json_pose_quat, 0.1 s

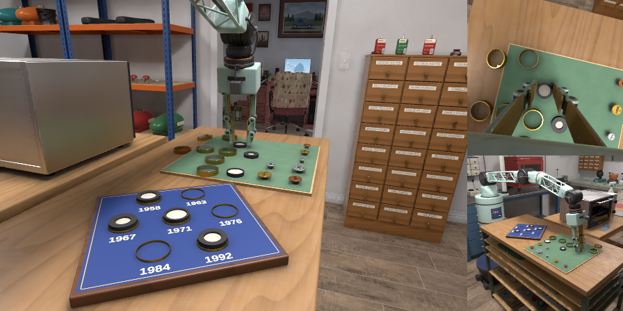R 1213 23 901, 21 2 -98, 9 -100 0, 45. Base. Camera 291 -255 1155, 90 29 -31, 32 -95 2
{"arm": {"position": [1.213, 0.023, 0.901], "rotation": [0.004, -0.993, -0.044, -0.105], "gripper": 0.045}, "base": [0.000, 0.000, 0.000]}

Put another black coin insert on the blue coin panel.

{"arm": {"position": [1.208, 0.022, 0.921], "rotation": [0.004, -0.993, -0.049, -0.105], "gripper": 0.037}}
